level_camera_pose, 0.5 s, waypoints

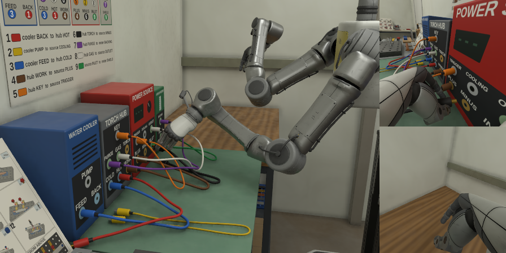R 264 215 1841, -41 91 -12, -21 3 98, 18, tips 15 27 134, 16 75 136, 7 47 80, -11 43 71. L -103 417 1236, -55 79 25, 39 -2 92, 6, tips 16 -36 133, 17 -67 134, 7 -48 68, -11 -46 61. Base. Camera 507, 0 27 96, 100 0 0
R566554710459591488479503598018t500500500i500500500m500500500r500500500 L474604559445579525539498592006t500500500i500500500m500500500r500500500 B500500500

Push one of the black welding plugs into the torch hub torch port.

R566554710459591489479503598018r500500499 L473584544441580515521497598000t503468485i506531485 B500499500
